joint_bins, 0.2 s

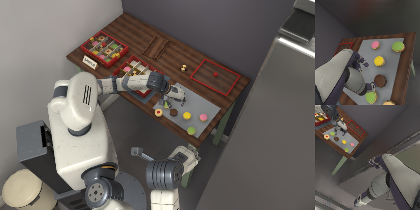R joints 113 75 -56 132 -64 93 -148, 321 -230 400, 0 0 -100, 82 57 0, 96, tips 15 -12 123, 21 106 124, 4 106 125, -13 107 122, -28 104 102. L joints 26 34 -25 127 31 -96 29, 492 179 93, 0 1 -100, -98 22 0, 30, tips 15 -16 124, 15 -78 125, 7 -43 74, -10 -40 66, -21 -40 59. Torso joints 706. Base. Camera 166 -507 1238, 17 52 -83, 94 -33 -1

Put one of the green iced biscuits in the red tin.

128 128 128 128 128 128 128 255 128 128 128 128 128 128 128 128 128 128 128 128 128 128 128 144 105 106 115 110 120 136 80 128 128 128 128 128 128 128 128 128 128 128 128 128 129 129 128 128 128 128
